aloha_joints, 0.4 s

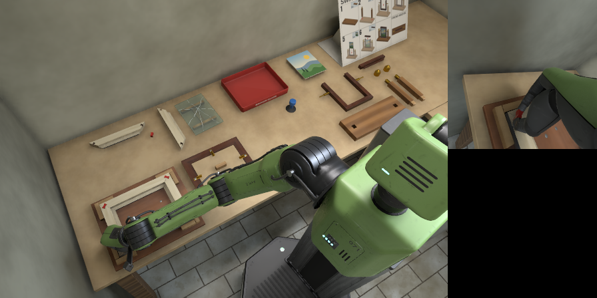R joints 15 30 94 -87 53, 526 -419 871, 0 1 -100, 57 -82 0, 5, tips 15 31 124, 16 59 125, 7 45 64, -10 42 57. Torso joints 730. Base. Camera 457 17 1922, -33 -43 -84, -80 60 1
[0.269, 0.516, 1.639, -1.521, 0.922, 0.06, 0.015, 0.031, 0.124, 0.016, 0.059, 0.125, 0.007, 0.045, 0.064, -0.010, 0.042, 0.057, 0.730, 0.000, 0.000, 0.000]

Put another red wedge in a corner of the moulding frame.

[0.270, 0.520, 1.647, -1.530, 0.922, 0.00, 0.016, 0.038, 0.122, 0.017, 0.052, 0.123, 0.007, 0.045, 0.064, -0.010, 0.042, 0.057, 0.730, 0.000, 0.000, 0.000]
